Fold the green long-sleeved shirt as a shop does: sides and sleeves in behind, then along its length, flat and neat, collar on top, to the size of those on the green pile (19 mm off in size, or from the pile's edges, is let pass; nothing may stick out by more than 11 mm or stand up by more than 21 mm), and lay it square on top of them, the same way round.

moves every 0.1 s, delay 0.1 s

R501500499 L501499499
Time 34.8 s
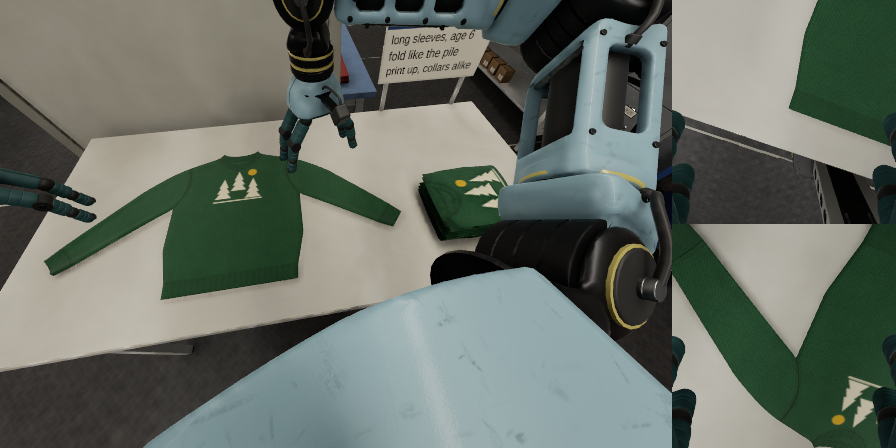C560 R491575336500600500414500449112t519434631i519566631m481566631r481434631e567523326 L387573291500600500586500551112t519566631i519434631m481434631r481566631e382531216 E470559

B502503497
B508509491
B517518481
B526527472
B534536464
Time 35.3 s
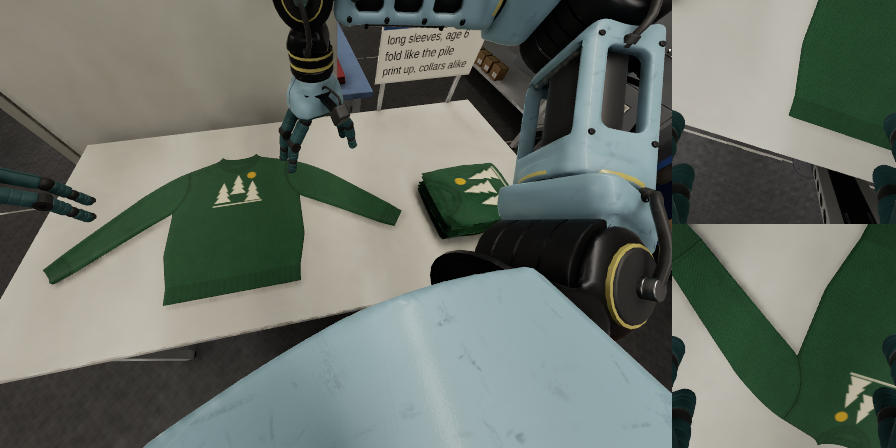C559 R491575337500600500414500449112t519434631i519566631m481566631r481434631e566523327 L386573292500600500586500551112t519566631i519434631m481434631r481566631e382531215 E470559

B539542458
B544546453
B546547451
B547548450
B546547451
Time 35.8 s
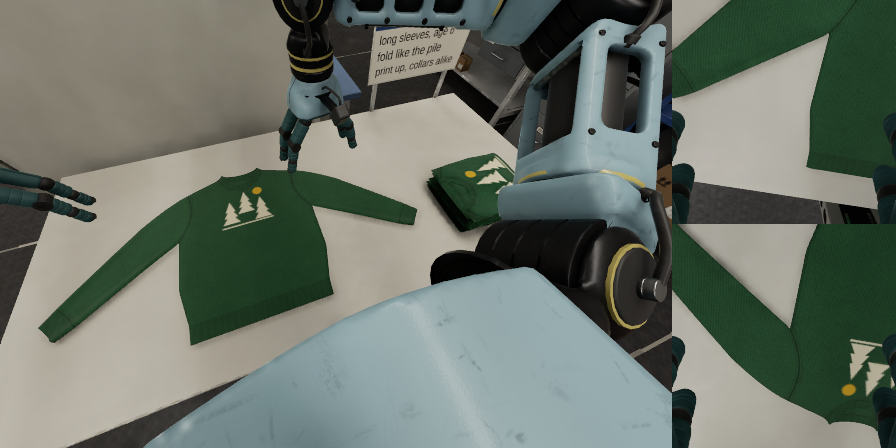C560 R491575336500600500414500449112t519434631i519566631m481566631r481434631e569523327 L387573292500600500586500551112t519566631i519434631m481434631r481566631e386531213 E470559

B543544454
B537539459
B531532466
B523525474
R504499499 L504498499 B515516484
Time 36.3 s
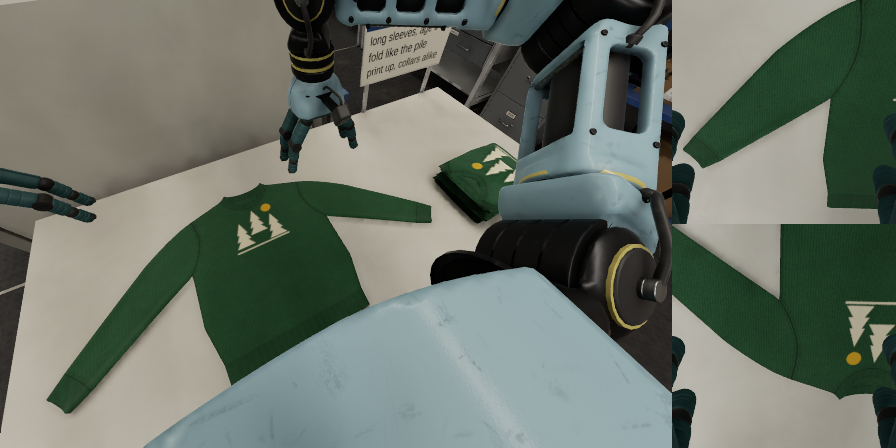C560 R492575336501600500414500449112t519434631i519566631m481566631r481434631e570523326 L387573291501600500586500551112t519566631i519434631m481434631r481566631e385531214 E470559

hold
hold
hold
hold
hold
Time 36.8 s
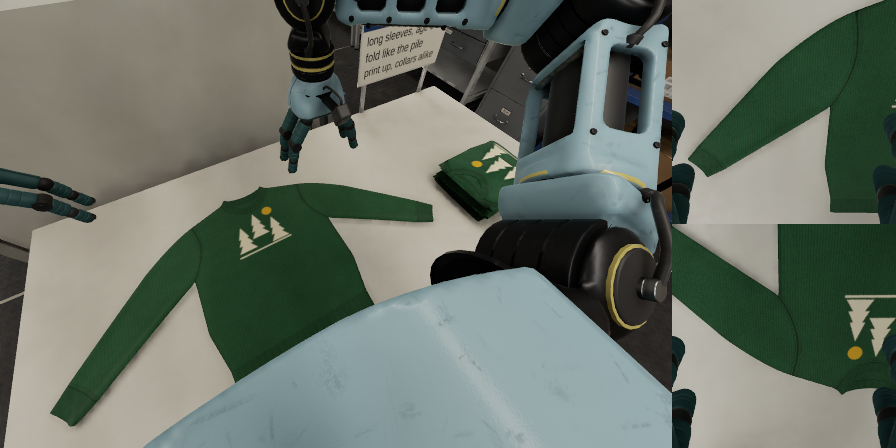C560 R491575336500600500414500449112t519434631i519566631m481566631r481434631e567523327 L387573291500600500586500551112t519566631i519434631m481434631r481566631e382531216 E470559

hold
hold
hold
hold
E509500
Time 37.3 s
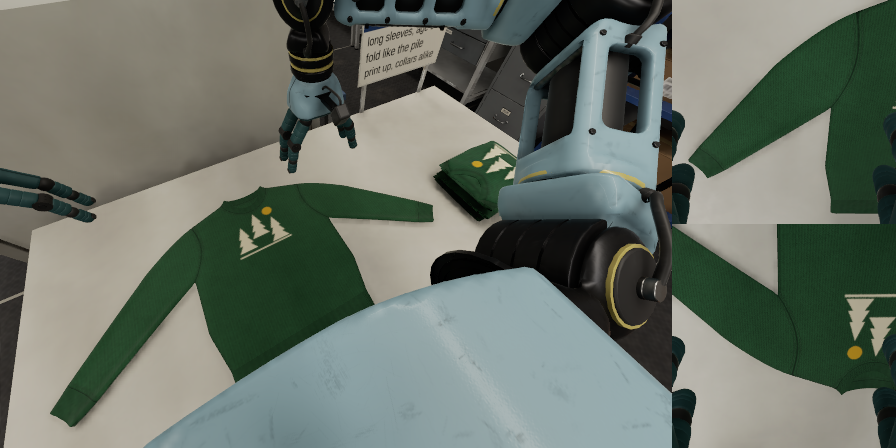C560 R491575336500600500414500449112t519434631i519566631m481566631r481434631e567523326 L387573291500600500586500551112t519566631i519434631m481434631r481566631e382531216 E470559

E533498
E565497
E593495
E603495
E591495
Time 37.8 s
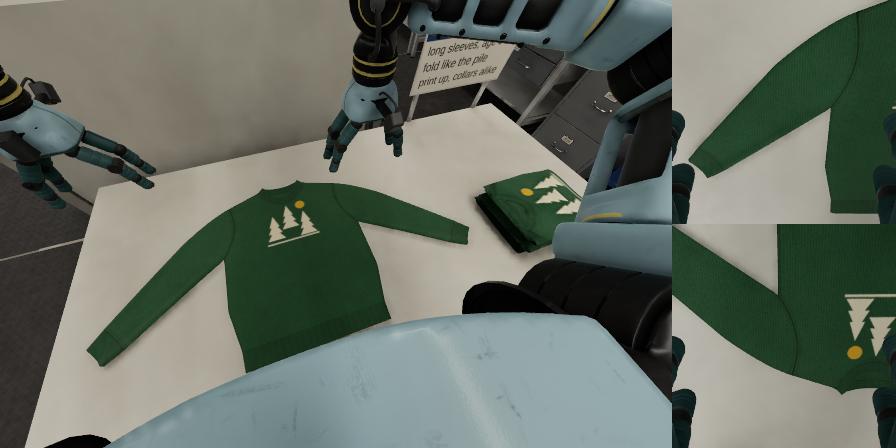C559 R519575335500600500404500473112t519434631i519566631m481566631r481434631e589523306 L406573319500600500596500527112t519566631i519434631m481434631r481566631e382531247 E485558

E560497
hold
hold
hold
hold
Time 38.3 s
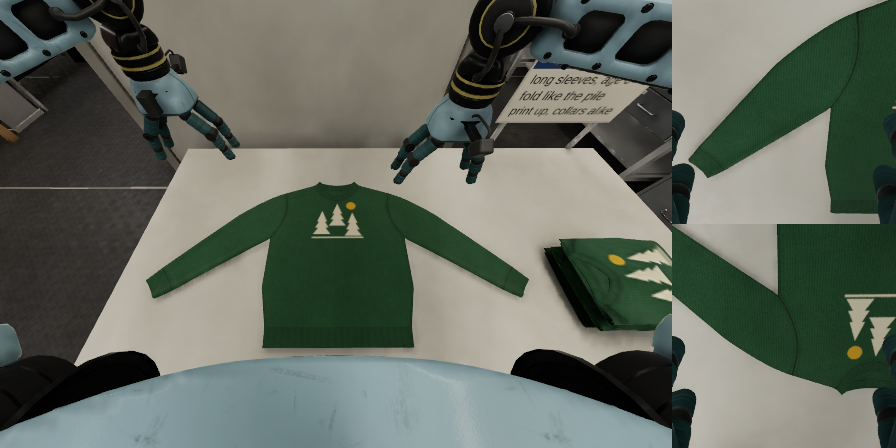C558 R545575326500600500400500499112t519434631i519566631m481566631r481434631e606523279 L432574340500600500600500501112t519566631i519434631m481434631r481566631e390531277 E500557

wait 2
R500500499 L500500499
hold
Re500497502 Le500497501
R500500499e500493502 L500500499e499494501
Re501490503 Le499490501
Re501487503 Le498487501
Re501485503 Le498485501
R501501499e501483504 Le498483501
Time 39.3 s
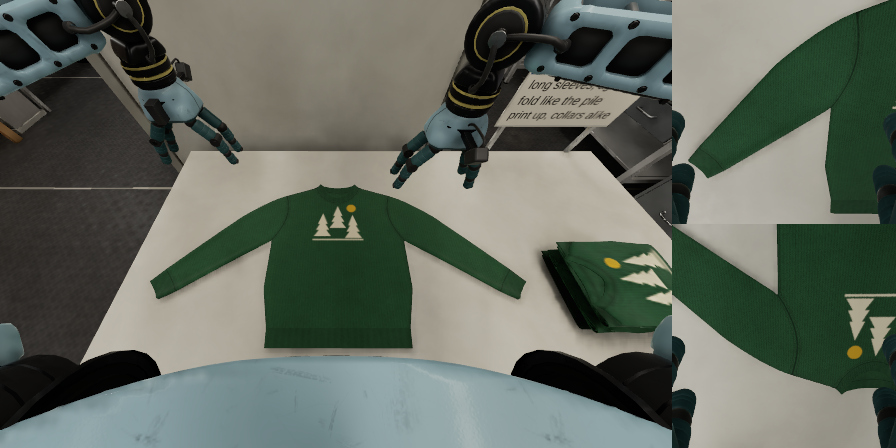C558 R545579326500600500400500499112t519434631i519566631m481566631r481434631e606525280 L432578340500600500600500501112t519566631i519434631m481434631r481566631e389533277 E500557

Re501482504 Le498482501
Re501481504 Le498481501
Re500482504 Le499481501
Re500483504 Le499482502
R500499499e500484504 Le499484502
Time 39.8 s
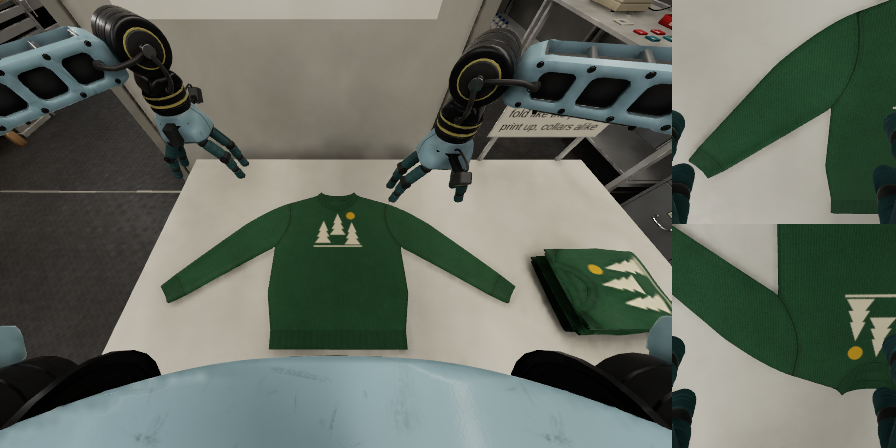C558 R545590326500600499400500499112t519434631i519566631m481566631r481434631e606528281 L432588340500600500600500501112t519566631i519434631m481434631r481566631e388536277 E500557

Re499486504 Le500486502
Re499489503 Le500489502
R500499498 L501499498
hold
hold
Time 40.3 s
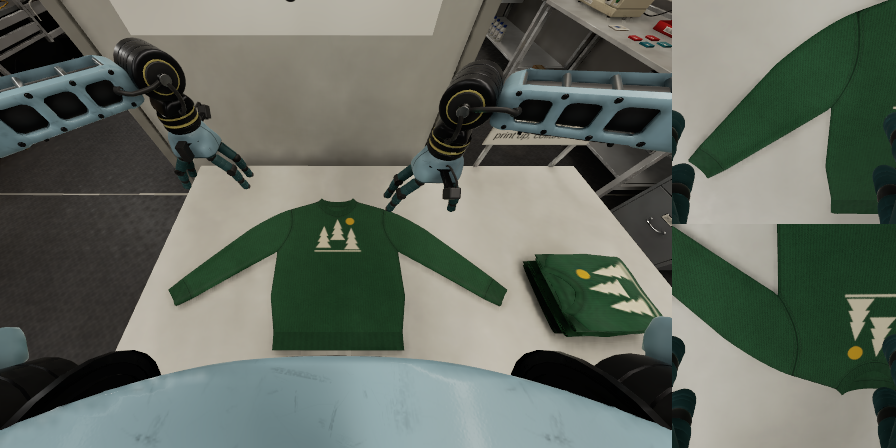C558 R545597326500600499400500499112t519434631i519566631m481566631r481434631e607530282 L432596340500600500600500501112t519566631i519434631m481434631r481566631e388538277 E500557

hold
R500501501500498500500t500501501i500498501m500498501r500502501 L502501500500497500500t500498501i500502501m500502501r500498501
R499503503500496500500t500505502i500492503m500492503r500508503 L505503502500494500500t500495502i500508503m500508503r500492503
R498506506500494500500t500503501i500496501m500496501r500504501 L507507503500490500500t500497501i500504502m500504502r500496502
R497509508500493500500t500508502i500488503m500488503r500512503 L509509504500487500500t500493502i500512503m500512503r500488503
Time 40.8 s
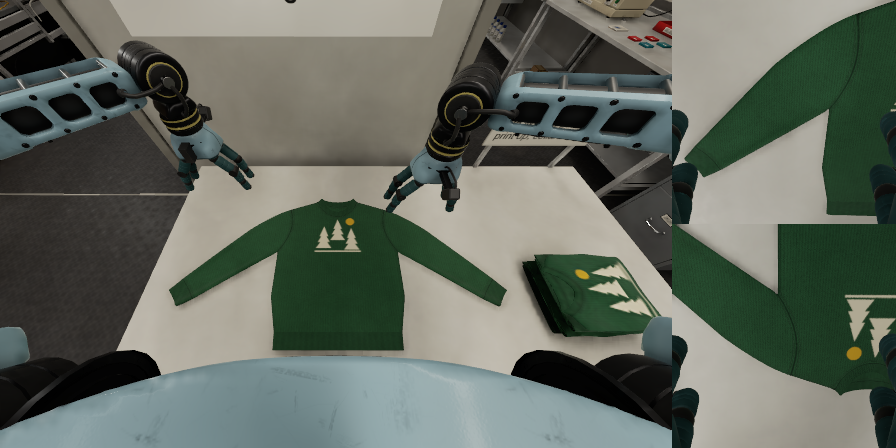C558 R545598327500600499400500497110t519436632i519562633m481562633r481438633e606530282 L433596341500600500600500504110t519563632i519437632m481437632r481563632e388538278 E500557

R497511509500492500500t500501500i500501500m500501500r500499500 L511511504500485500500t500499500i500499500m500499500r500501500
R497512510500490500500t500507501i500489502m500489502r500511502 L512513505500483500500t500493501i500512502m500512502r500488502
R497513511501489500500t500499498i500503497m500503497r500497497 L514514505501482500500t500501498i500497497m500497497r500503497
R497514512501488500500t500500498 L514515506501480500500t500500498
R496515513501488500500t500499498i500504497m500504497r500496497 L515517506500478500500t500501498i500496497m500496497r500504497
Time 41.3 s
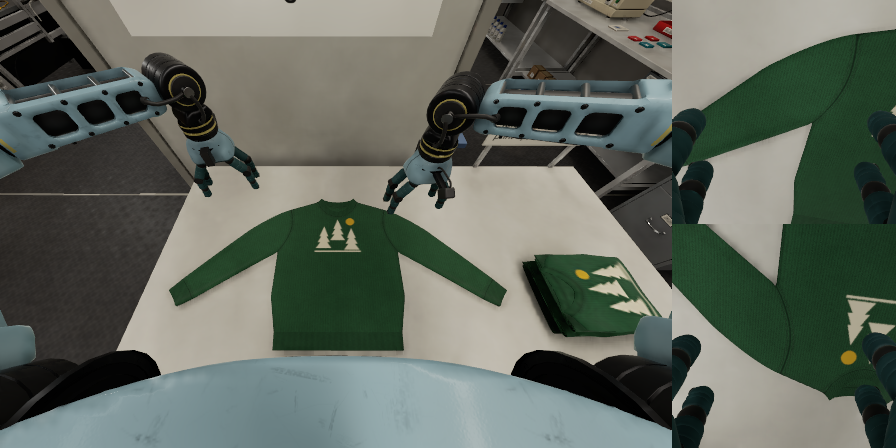C558 R543603331500600499401500485097t519442633i519556633m481556633r481444633e604532285 L437601343500600500597500525098t519558633i519444634m481444634r481556634e391539281 E500557

R496517514500487500500t500502499i500499498m500499498r500501498 L516518506500477500500t500497499i500500498m500500498r500500498
R495518515500486500500t500504499i500497499m500497499r500503499 L517519507500476500500t500496499i500503499m500503499r500497499
R495519515500486501500t500504500i500496500m500496500r500504500 L517520507501475500500t500495500i500504500m500504500r500496500e515504515
R495519515501485501500t500505500i500495500m500495500r500505500 L517520508501475500500t500495500i500505500m500505500r500495500e516503515
R496519515501485500500t500506500i500495500m500495500r500505500 L517520507501474500500t500494500i500505500m500505500r500495500
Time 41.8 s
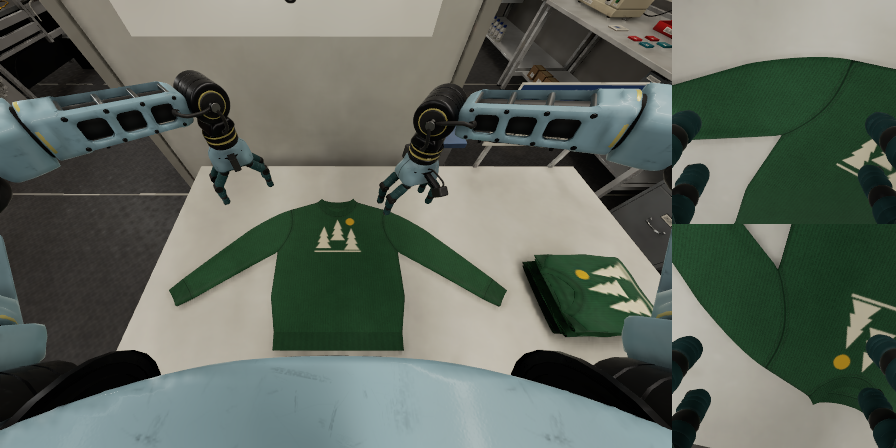C558 R542610337500600499406500467094t519445631i519556631m481556631r481444631e600535290 L443609346500600500584500554094t519555631i519444631m481444631r481556631e396541286 E500557

R496520515501485500500i500495500m500495500r500505500 L517521507501474500500t500495500i500505500m500505500r500495500
R496520515501485500500t500505500i500495500m500495500r500505500 L517521507501474500500t500495500i500505500m500505500r500495500
R495520515501485500500t500505500i500495500m500495500r500505500 L517521508500474500500t500495500i500505500m500505500r500495500
R495520515501485500500t500505500i500495500m500495500r500505500 L517521508500474500500t500494500i500505500m500505500r500495500
R496520514501485500500t500505500i500495500m500495500r500505500 L516521507500475500500t500495500i500505500m500505500r500495500
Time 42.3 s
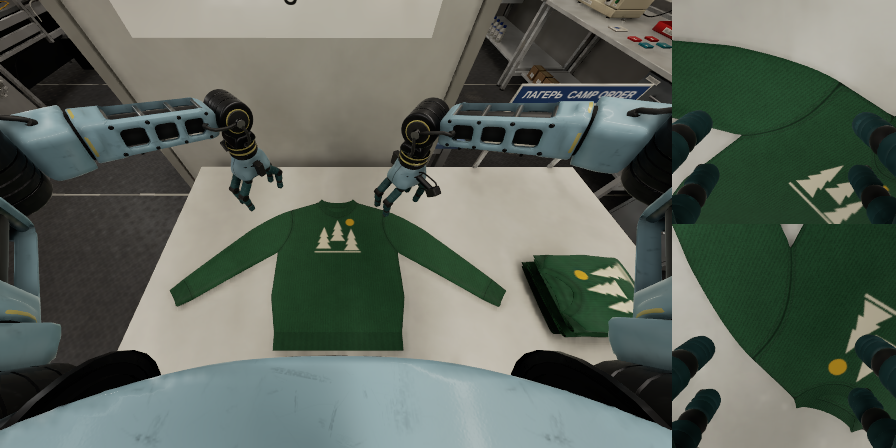C558 R540619343500600499414500449079t519453631i519549631m481549631r481451631e595540294 L450618349500600500560500580080t519547631i519451631m481451631r481549631e402544291 E500557

R496520514501485500500t500505500i500495500m500495500r500505500 L515520506501475500500t500495500i500505500m500505500r500495500
R496519513501486500500t500505500i500495500m500495500r500505500 L514520506501476500500t500496500i500505500m500505500r500495500
R496518512500487500500t500505500i500495500m500495500r500505500 L513519505501477500500t500495500i500505500m500505500r500495500
R497518511500488500500t500504500i500495500m500495500r500505500 L512519505501478500500i500505500m500505500r500495500
R497517510500488500500t500504500i500495500m500495500r500505500 L511518505501479500500t500496500i500505500m500505500r500495500
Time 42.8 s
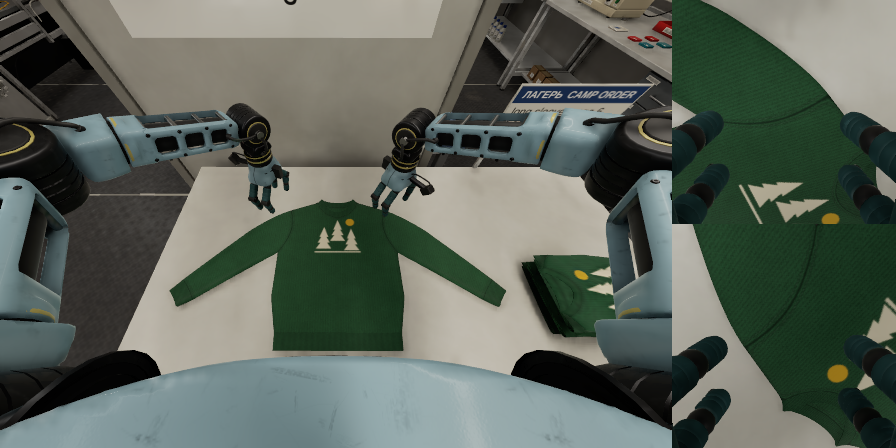C558 R538626349500600499426500433066t519460631i519542631m481542631r481458631e590545297 L455626352500600500531500595066t519540631i519457631m481457631r481543631e408548295 E500557

R498517509501488500500t500503500i500495500m500495500r500505500 L510518504500480500500i500505500m500505500r500495500
R498517508501489500500t500506500i500491500m500491500r500509500 L509518504500481500500t500496500i500505500m500505500r500495500
R498517508501489500500t500503500i500496500m500496500r500504500 L508518503500481500500t500488499i500517498m500517498r500483498
R498518507501489500500t500507499i500491499m500491499r500509499 L508518503501481500500t500496500i500505500m500505500r500495500
R498518507500489500500t500501500i500499500m500499500r500501500 L508518503501481500500t500496500i500506500m500506500r500494500
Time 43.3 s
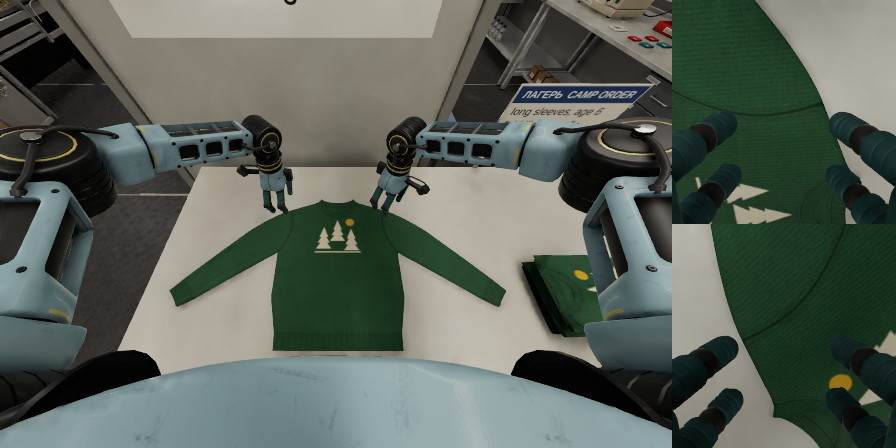C558 R537633353500600500437500422052t519466631i519534631m481534631r481466631e586549300 L459634354500600499504501600046t519531631i519468631m481468631r481532631e413552298 E500557

R498519507500489500500t500505499i500492499m500492499r500508499 L508518503501481500500t500501501i500499501m500499501r500501501
R498519507500489500500t500500501i500499500m500499500r500501500 L507518503500481500500
R498518507501489500500t500504500i500494500m500494500r500506500 L507518503500482500500t500499500i500501500m500501500r500499500
R499517506501489500500t500500501i500500501m500500501r500500501 L506517503500483500500t500499500i500501500m500501500r500499500
R499516506501490500500 L506516502501484500500
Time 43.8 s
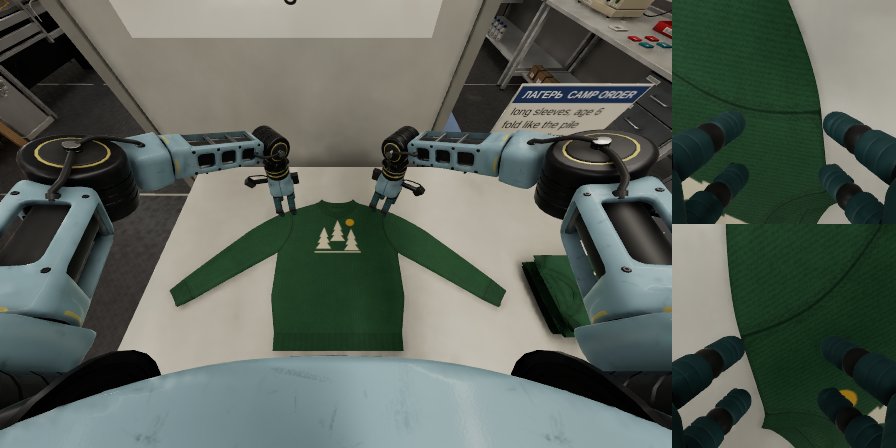C558 R536641356500600499449500414042t519470631i519528631m481528631r481472631e581554301 L462641356500600499479500598044t519530631i519470631m481470631r481530631e418556300 E500557

R499515505501491500500t500501500i500501500m500501500r500499500 L505515502501485500500t500496499i500507499m500507499r500493499
R499513504500493500500t500501500i500499500m500499500r500501500 L505513501501487500500t500499500i500501500m500501500r500499500
R499511503500494500500t500505499i500493499m500493499r500507499 L504511501500489499500t500496499i500506499m500506499r500494499
R500509502500495500500t500501500i500499500m500499500r500501500 L503509500500491499500t500501500i500499500m500499500r500501500
hold
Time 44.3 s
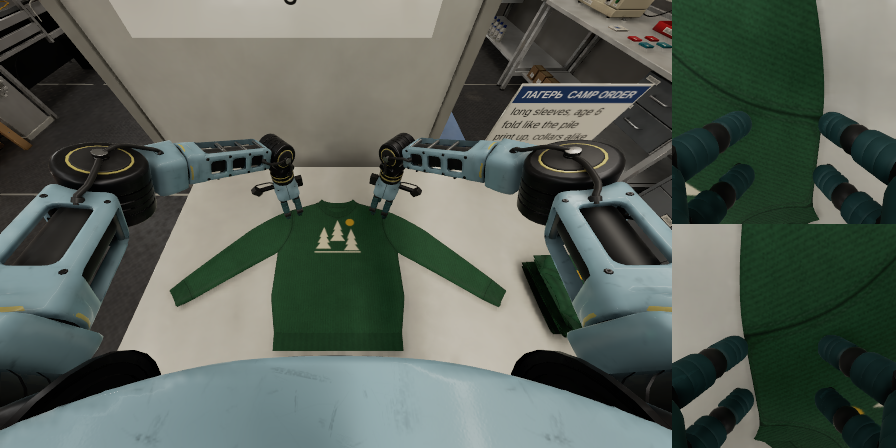C558 R536647358500600499459499409037t519473631i519526631m481526631r481474631e578559302 L464647357500600500461500592037t519527631i519474631m481474631r481526631e422560301 E500557

hold
R500500499i500502500m500502500r500498500
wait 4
R500499498
L500498498
hold
R500499498
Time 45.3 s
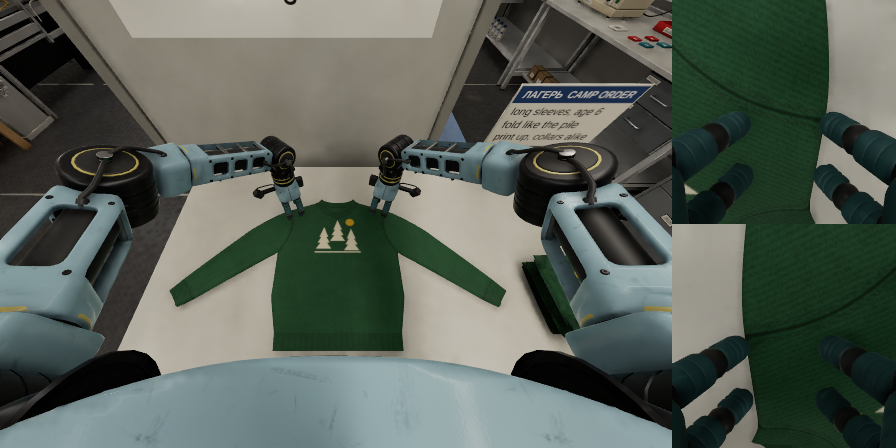C558 R536648358500600500461500408040t519472631i519528631m481528631r481472631e577560302 L464648357500600500458500591040t519528631i519473631m481473631r481527631e422561301 E500557

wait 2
R500503498 L500504499
R500508499 L500508499
R500513499 L500513499
R500516500 L500516499
R500516500 L500517499
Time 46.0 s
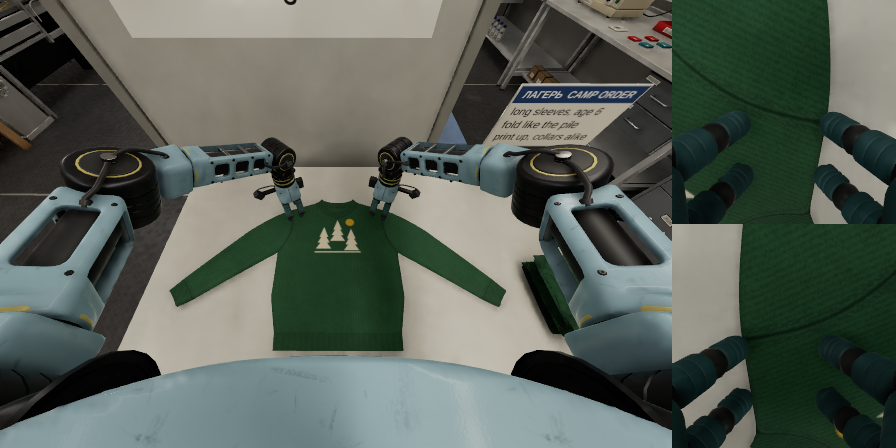C558 R536650358500600500461500408040t519472631i519528631m481528631r481472631e576561302 L464649357500600500458500591040t519528631i519473631m481473631r481527631e423562301 E500557

R500515499 L500515499
R500511499 L500512498
R500508498 L499509499
R500506498 L500507499
R500505498 L500505499
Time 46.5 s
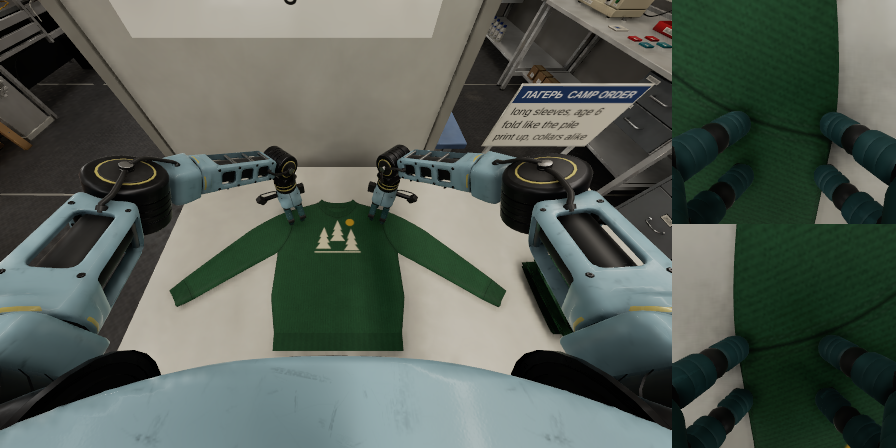C558 R536655358500600500461500408040t519472631i519528631m481528631r481472631e574564302 L464655357500600500458501591040t519528631i519473631m481473631r481527631e425565300 E500557

L500504498
R500502499
Li500499500m500499500
L500501499
hold
Li500498501
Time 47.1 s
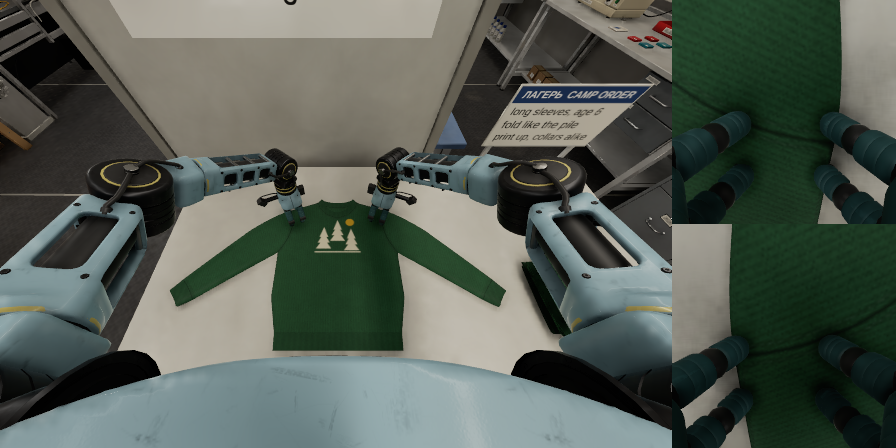C558 R536657359500600500461500408040t519472631i519528631m481528631r481472631e573566302 L464657357500600500458500591039t519528631i519473631m481473631r481527631e426566301 E500557

Lm500498501
Lt500500501
Lr500501501
R500501499 L500502499
Lt500499500i500499500m500500501
R500502499t500506499i500492499m500492499r500508499 L500503498t500494498i500508498m500508498r500492498
Rt500511497i500484496m500484496r500516496 Lt500489497i500515496m500515496r500485496
Rt500514496i500479494m500479494r500521494 Lt500488497i500518495m500518495r500482495
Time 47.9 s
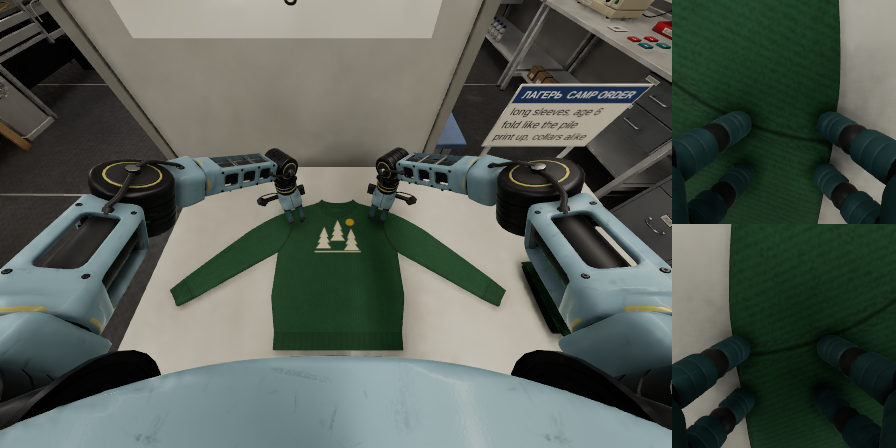C558 R536657359500600500461500408035t519474631i519526631m481526631r481475631e573566302 L464657358501600500458501591034t519525631i519475630m481475631r481525631e426566301 E500557

Ri500484496m500484496r500515496 Lt500493498i500512497m500512497r500488497
Rt500504500i500494499m500494499r500506499 Lt500497500i500505500m500505500r500496500
Ri500500501m500500501r500500501 Lt500500501i500500501m500500501r500501501
Rt500498502i500505502m500505502r500495502 Lt500502502i500497502m500497502r500504502
Rt500494502i500510503m500509503r500491503 Lt500505502i500492503m500493503r500507503
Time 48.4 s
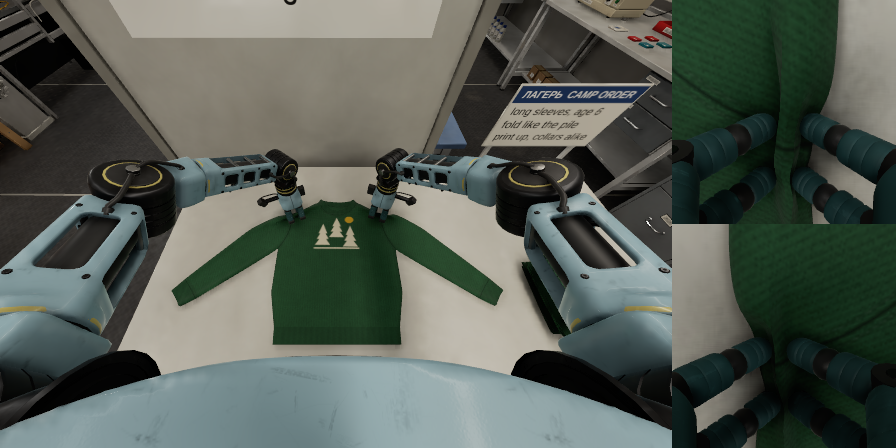C558 R536657359500600500461500408008t519485628i519510627m481510627r481490627e573566302 L464657357500600500458500591012t519516629i519488628m481487628r481513628e426567301 E500557

Rt500492503i500512504m500512504r500488504 Lt500506502i500490503m500490503r500510503
Rt500492502i500510503m500511503r500490503 Lt500507502i500490503m500490503r500509502
R500500499t500493501i500509502m500510502 Li500491502m500490502r500508501
Rt500495501i500507502m500508502 Lt500504501i500492502m500492502r500507501
Ri500506501m500507501r500497500 Lt500503501i500492502m500492501
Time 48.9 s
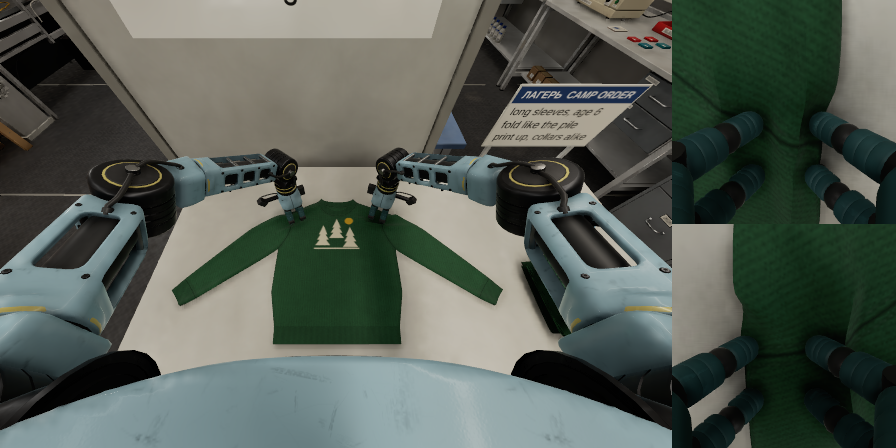C558 R536657359500600500461500408028t519477631i519521630m481522630r481479631e573566302 L464657358500600500458500591027t519523631i519479630m481479631r481522631e426566301 E500557

Rt500499500i500503501m500503501r500499500 Lt500501500i500497501m500497501r500502500
Rt500506498i500492498m500492498r500509498 Lt500495498i500507498m500507498r500492498
Rt500513496i500482494m500482494r500518494 Lt500489497i500516495m500517495r500483495
Rt500503500i500498500m500497500r500501500 Lt500484495i500524491m500525491r500475491
Rt500503500i500495499m500495499r500504499
Rt500506499i500492498m500492498r500508498 Lt500493498i500509497m500510497r500491497
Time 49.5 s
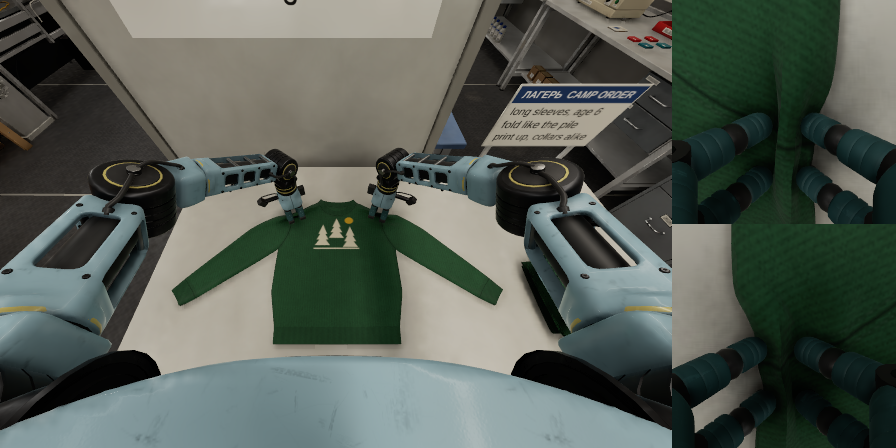C558 R536657359500600500461500408012t519484629i519512628m481513628r481488628e573566302 L464657357500600500458501591009t519514628i519489627m481489627r481512628e426567301 E500557

Rt500507498i500492498m500492498r500510497 Lt500498500i500501501m500503500r500497500
Rt500504499i500496499m500496499r500505499 Lt500501502i500498503m500500502r500500502
Rt500500501i500500501m500500501r500500501 Li500497503m500499502r500501502
Rt500498502i500503502m500502502r500498502 Lt500502502i500496503m500497502r500502502
Rt500495502i500507503m500506503r500494503 Lt500504502i500494503m500495502r500504502
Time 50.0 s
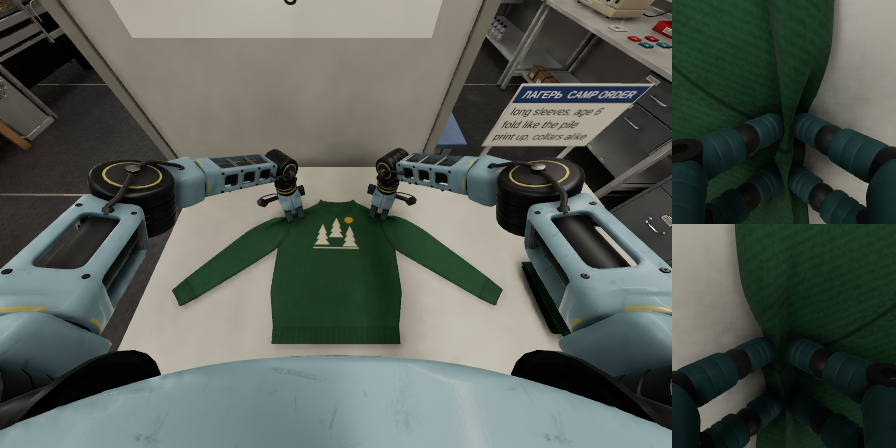C558 R536657359500600500461500408004t519487629i519508627m481510628r481491628e573566302 L464657357500600500458500591003t519512629i519492628m481492628r481510628e426566301 E500557

Rt500500501i500500501m500500501r500500501 Lt500504502i500491503m500492503r500506503
Rt500505498i500494498m500494498r500507498 Li500494503m500494503r500505502
Rt500511496i500486494m500486494r500515493 Lt500498500i500503500m500503500r500496499
Rt500512495i500484493m500484493r500517492 Lt500493497i500511496m500511496r500489495
Rt500507497i500489495m500487494r500513494 Lt500490496i500515493m500515493r500484493
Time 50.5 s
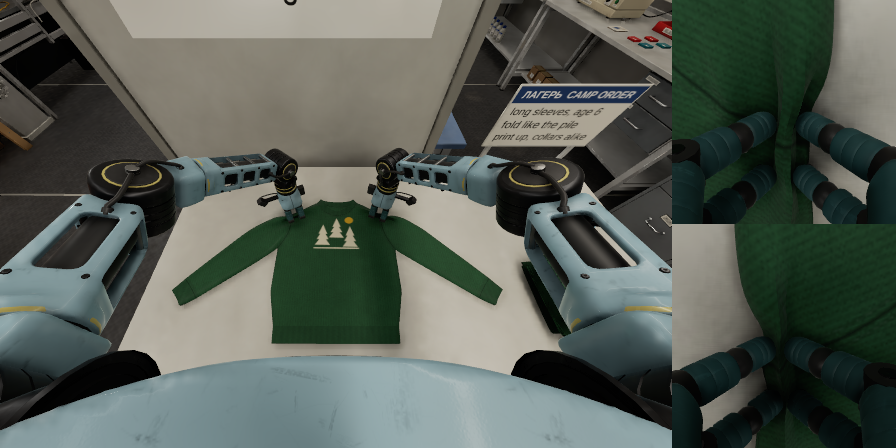C558 R536657359500600500461500408001t519489629i519507628m481509629r481492629e573566302 L464657358500600500458500591010t519514631i519488630m481488630r481514630e426566301 E500557

Rt500508497i500487494m500485493r500515493 Lt500489496i500516493m500516493r500484493
Rt500513494i500481490m500479489r500521488 Lt500487494i500519490m500520490r500480490
Rt500516492i500477486m500475485r500526484 Lt500484492i500523486m500524486r500476486
Rt500519490i500473483m500471482r500529481 Lt500481489i500528481m500529481r500471481
Ri500473482m500470481r500530480 Lt500480489i500529481m500530480r500470481
Rt500520489i500472481 Lr500470480
Rm500470480r500530479
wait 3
R500497499501499500500 L500498500501501501500
R499493499501498500500 L500494500
R499488500501497500500 L500489500501503501500e500489502
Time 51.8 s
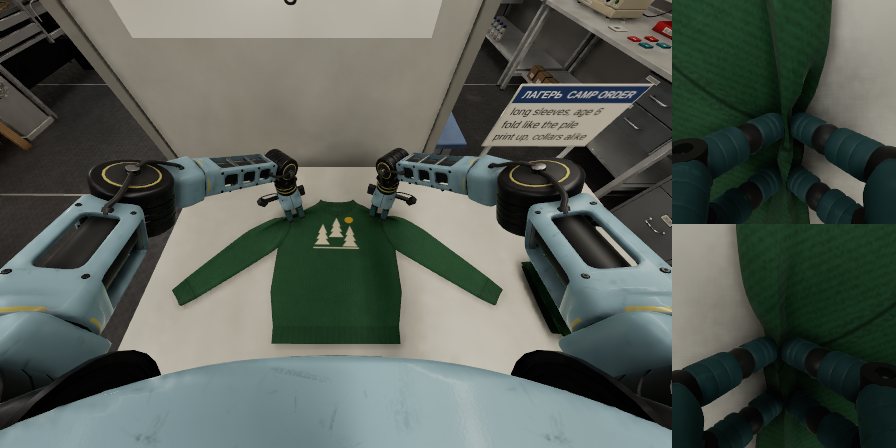C558 R536657359500600500461500408000t519490629i519506628m481508629r481492629e573566302 L464657357500600500458500591000t519510629i519494628m481492629r481508629e426566301 E500557

R499483500502496500500 L501484499502504500500e496487502
R499479500502495500500 L501479499502505500500
R499477500503495500500 L501476500503505500500
R499475500503494500500 L501474501503506500500
R499475501504494500500 L501474501503506500500
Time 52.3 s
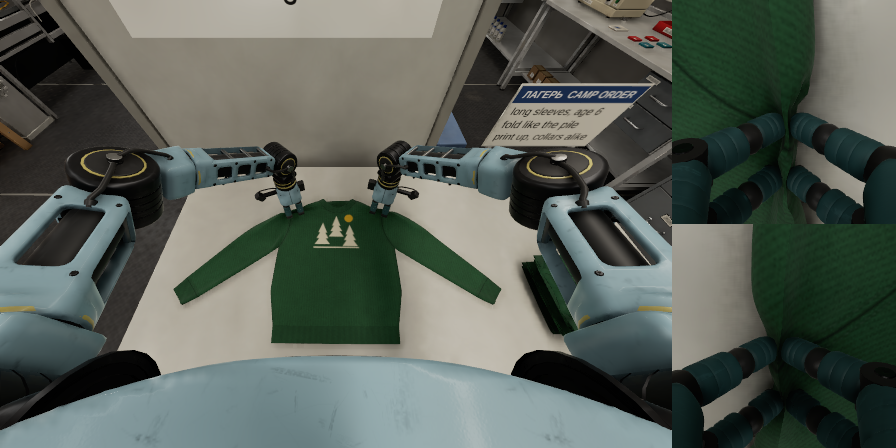C558 R535650359500600503467503406000t519490629i519506628m481508629r481492629e576562302 L464650358500600503463497593000t519510629i519494628m481492629r481508629e424561301 E500557

R499473501504494500500 L501473501504506500500
R499471501505494500500 L501471501505506501500
R499468502506493499500 L501468502506507501500
R499465503507492499500e510477498 L500465503507508501500
R499463504508492499500 L500463503508508501500
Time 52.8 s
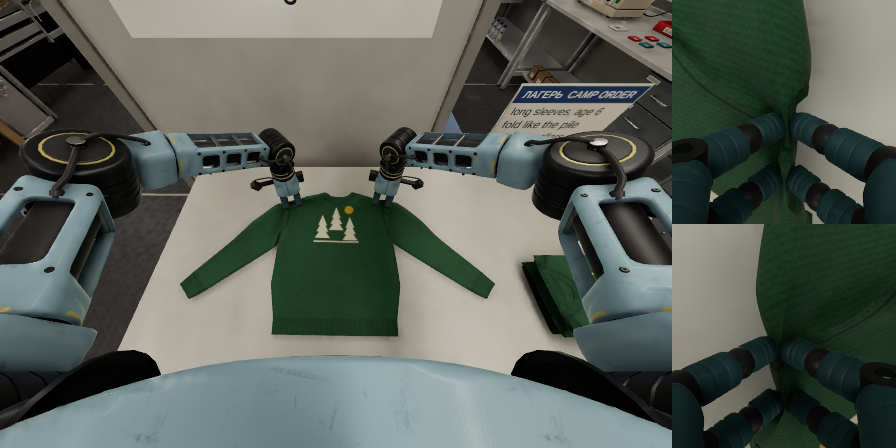C558 R535640360500600509475509404000t519490629i519506628m481508629r481492629e581555301 L465639359500600509471491595000t519510629i519494628m481492629r481508629e419555300 E500557

R499462504509492499500 L500462504509508501500
R500462504510492499500 L501461504510508501500
R500462504510492499500 L501462505510508502500
R500464504510492498500 L501464504510508502500
R499467504509493498500 L500467504509507502500
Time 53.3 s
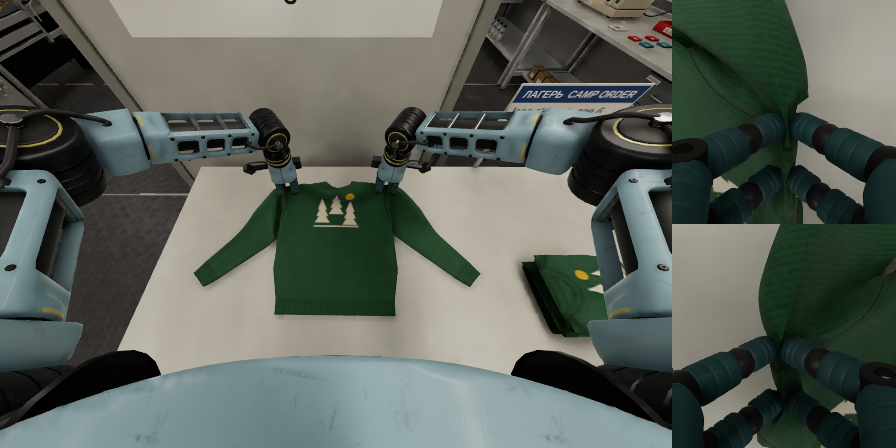C558 R535623363499597523487523403000t519489629i519505628m481508629r481492629e587544299 L465623362499597523483477596000t519510629i519494628m481492629r481509629e413545298 E500557

R500471504508494498500 L500472503508506502500
R499476503506495499500 L500476503506504501500
R500484501504497499500 L500484502504503501500
R500491500
hold
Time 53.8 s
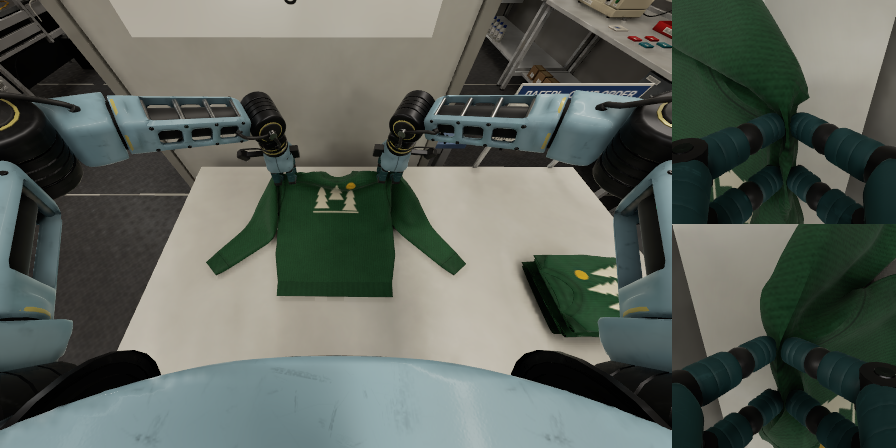C558 R535615364499595530493530405000t519489629i519505628m481508629r481492629e589540297 L465615363499595530489470595000t519510629i519494628m481493629r481509629e411541296 E500557

hold
hold
hold
L500499498
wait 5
R500493501502499500500 L500492501502501500500
R500485503504499500500 L500485503504501500500
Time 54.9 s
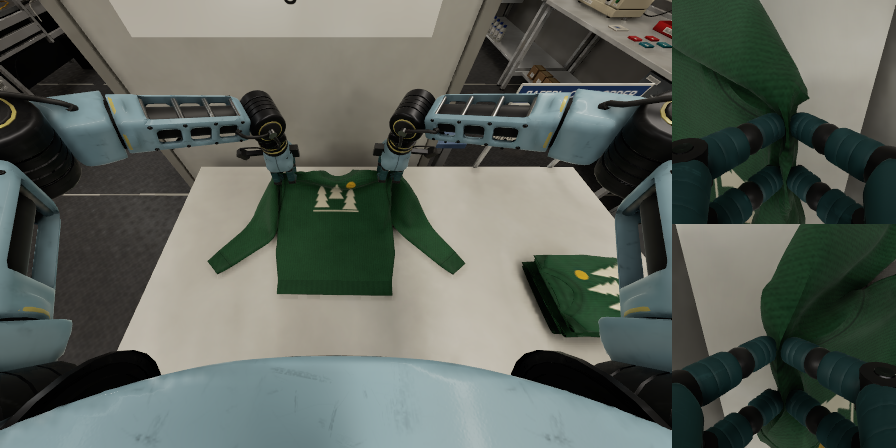C558 R535615364500595531493530405000t519489629i519505628m481508629r481492629e589540297 L465615363499595531490470595000t519510629i519494628m481493629r481509629e411541296 E500557

R500475506507498499500 L500475506507502501500e499487497
R500468508508498499500 L499469508508502501500
R500462510510497499500 L499462510510503502500
R500458511510497499500 L499458511510503502500
R500454512511496499500e502482494 L499454513511503502500
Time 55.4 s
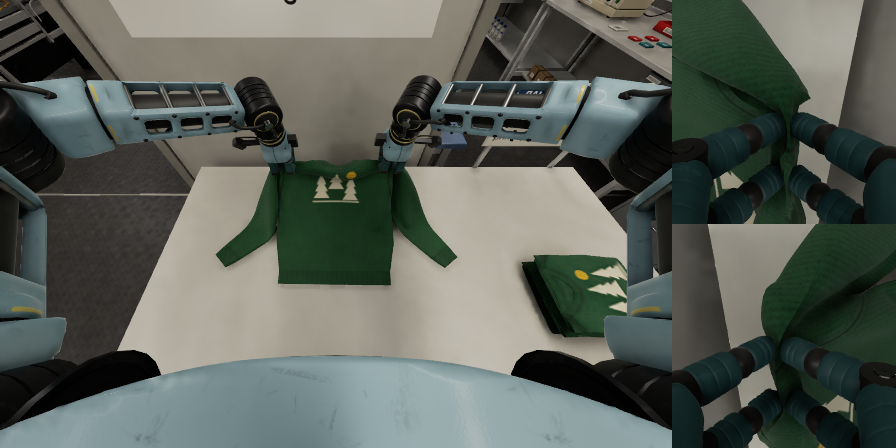C558 R535606367499593538495538408000t519489629i519505628m481508629r481492629e590537296 L465606366499592538492462592000t519510629i519494628m481493629r481509629e410536295 E500557

R501452513512497498500 L500453513512503502500
R500452514512497498500 L500452514512503502500
R500452514512498498500 L500452514512503501500
R500455513511498499500 L499454513511502501500
R500457513510499499500 L499458513510501501500
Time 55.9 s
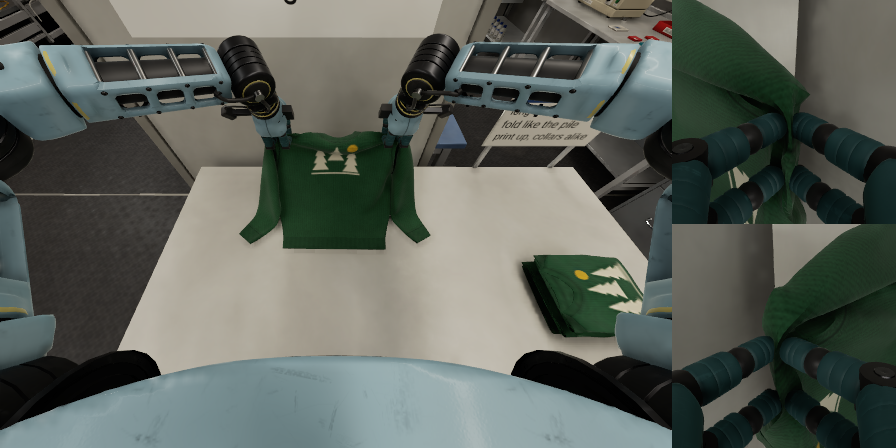C558 R535588373499586551500551414000t519489629i519505628m481508629r481492629e591530293 L465588372499586552497448586000t519510629i519494628m481493629r481509629e409530292 E500557

R500461512509499500500r500531479 L499460512509501501500
R501462512509499500500 L500463512508501501500e504488497
R501463511508500500500 L500463512508500500500
R501463511508500500500 L500464512508500500500
R500463512508500500500 L500463511508500500500
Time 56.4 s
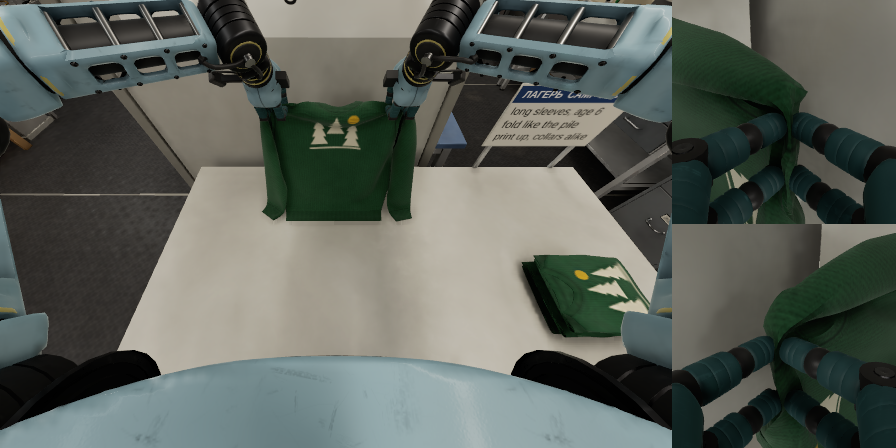C558 R535573379499579561501561421000t519489629i519505628m481508629r481492630e591526292 L465573377499579561499439579000t519510629i519494628m481493629r481509629e409525291 E500557

R500464512508500500500 L499464512508500500500
R500465512507500500500e492490499 L499465512507500500500
R500466511507500500500 L499466512507500500500
R500468511506500500500 L499468511506500500500
R500469510506500500500 L499469510506500500500
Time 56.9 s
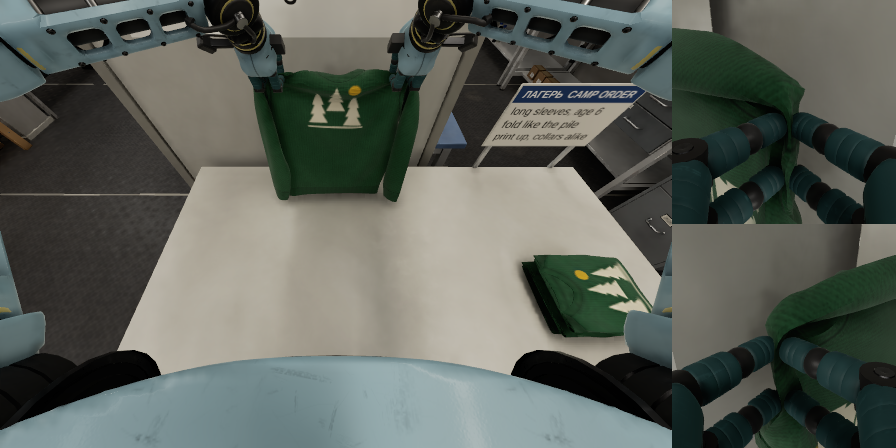C558 R535559384498573568501568427000t519489629i519505628m481507629r481492630e589522291 L464559383499573568499432573000t519510629i519494628m481493629r481509629e411522290 E500557

R500472509506500500500 L500472509506500500500
R500476508505500500500 L500475507505500501500
R500480506504500500500 L500480506504500501500
R500484505503500500500 L500484504503500500500
R501489502 L500490503
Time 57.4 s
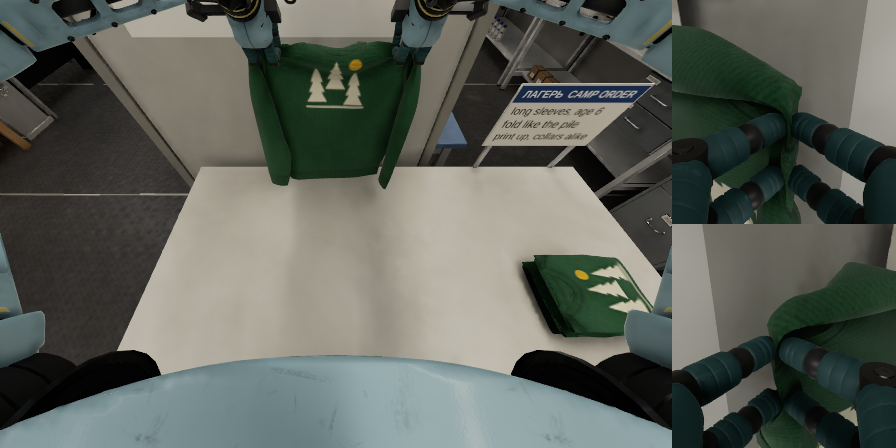C558 R535548388498568573501573432000t519489629i519505628m481507629r481492630e586519291 L464548387499568573499427568000t519510629i519494628m481493629r481509629e414520290 E500557

hold
R500497499 L500497499501500500500
hold
hold
hold
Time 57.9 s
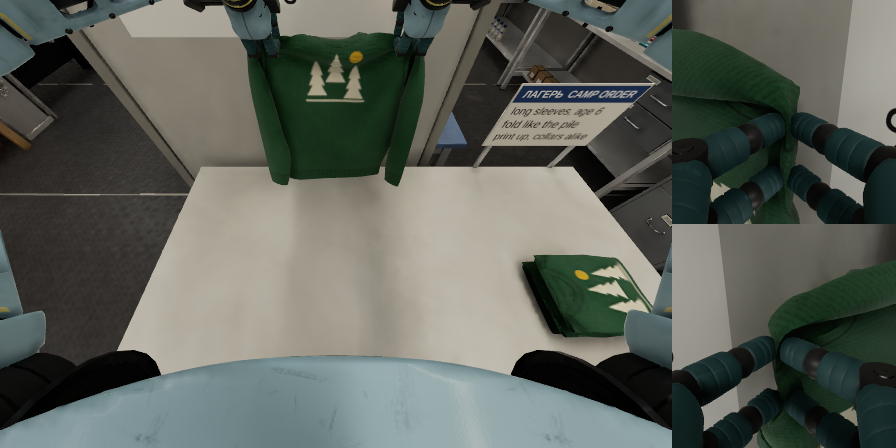C558 R535546389498567574501574433000t519489629i519505628m481507629r481492630e586519291 L464546388499567574499426567000t519510629i519494628m481493629r481509629e414519290 E500557

hold
hold
hold
hold
hold
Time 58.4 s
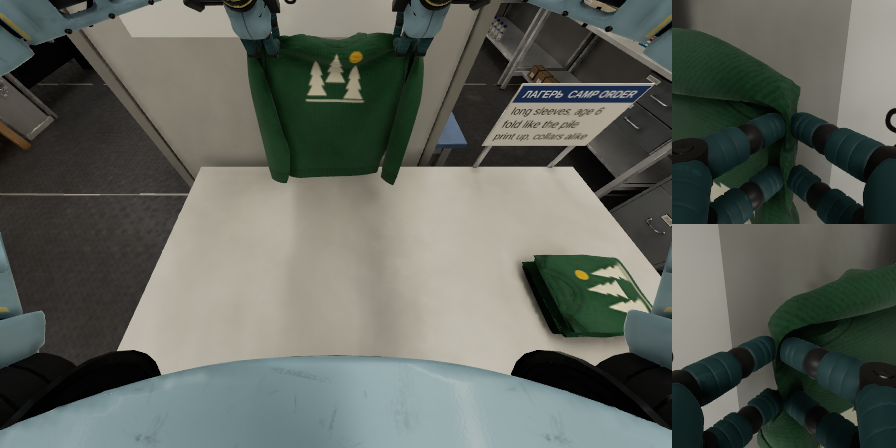C558 R535546389498567574501574433000t519489629i519505628m481507629r481492630e586519291 L464546388499567574499426567000t519510629i519494628m481493629r481509629e414519290 E500557

hold
hold
R501500499499498499500 L499500499499502501500
R501501499498495498500 L499501499497505502500
R501502500496492498500 L499502500496508502500
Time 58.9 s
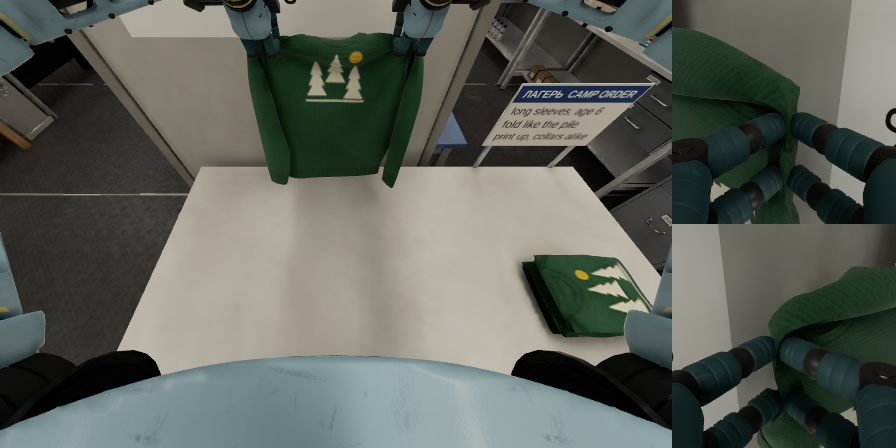C558 R535546389498567574501574433000t519489629i519505628m481507629r481492630e586519291 L464546388499567574499426567000t519510629i519494628m481493629r481509629e414519290 E500557

R501503500495489497500 L499503500494511502500
R501503500494486497500 L499503500494514503500
R501504500493484497500 L498504500493516503500
R502504500493483497500 L499504500493517503500
R502504500494482497500 L498505501493518503500
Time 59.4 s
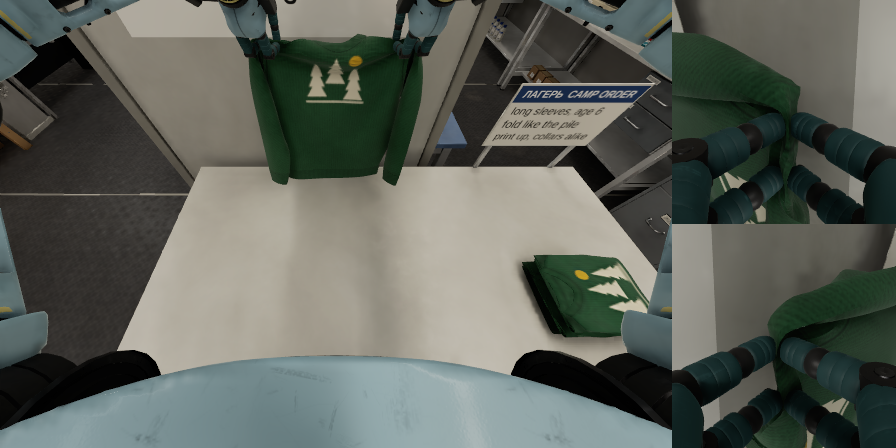C558 R535548390489573567516568429000t519489629i519505628m481507629r481492630e587522292 L464548388508573568514432572000t519510629i519494628m481493629r481509629e413522291 E500557

R502505501494481497500 L498504501494519502500
R502504501495481498500 L498505501495519502500
R502505501495482499500 L498504500496518501500
R501504500496484499500 L499504500496516501500
R501503499497486499500 L499503499497514500500
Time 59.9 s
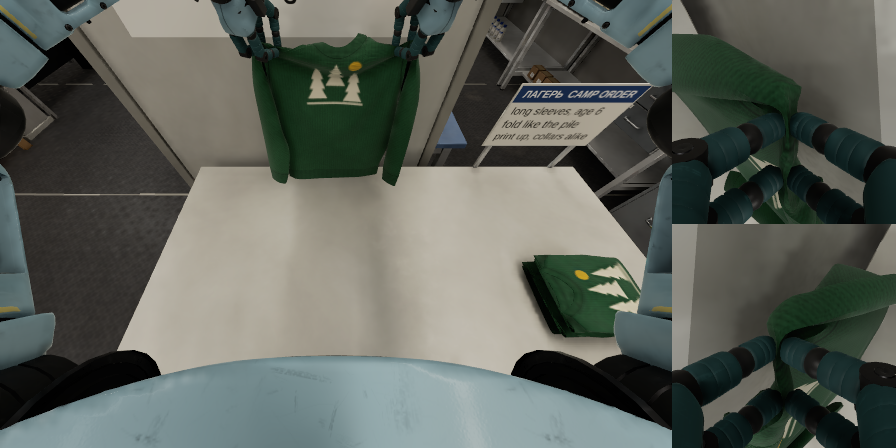C558 R535550390477578558534562429000t519489629i519505628m481507629r481492630e586525294 L464550389521578559532438572000t519510629i519494628m481493629r481509629e413525293 E500557

R500502499498489500500 L499502499498511500500
R500501498499492500500 L499501499499507500500
hold
hold
hold
